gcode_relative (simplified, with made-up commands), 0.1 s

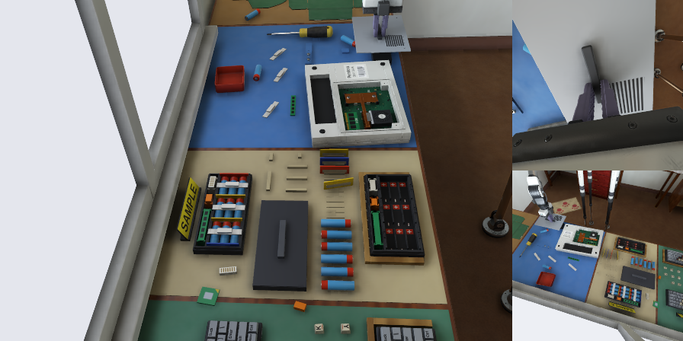R 616 -244 829, 0 1 -100, -100 -1 0, 12. Base. Camera 813 1228 1679, 11 -71 -69, -99 -7 -8

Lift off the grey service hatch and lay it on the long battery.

G91 G1 X0.0 Y-0.8 Z-8.0 A0.0 B0.0 C0.0 S0.0
